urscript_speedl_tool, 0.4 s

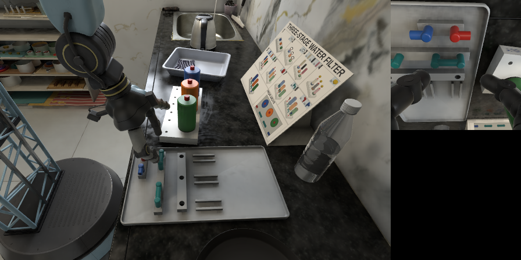R -96 422 392, 33 94 6, -3 -5 100, 69, tips 0 -47 176, 30 125 157, 0 45 178, -30 125 157. Base. Camera 516, 2 69 72, 100 -3 0

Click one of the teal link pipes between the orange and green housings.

speedl(in_tool([-0.008, -0.020, 0.026, -0.01, 0.00, -0.04]), a=5)
rq_move(141)
set_thumb([0.000, 0.000, 0.000])
set_index([0.000, 0.000, 0.000])
set_middle([0.000, 0.000, 0.000])
set_ring([0.000, 0.000, 0.000])
set_base([0.000, 0.000, 0.000])
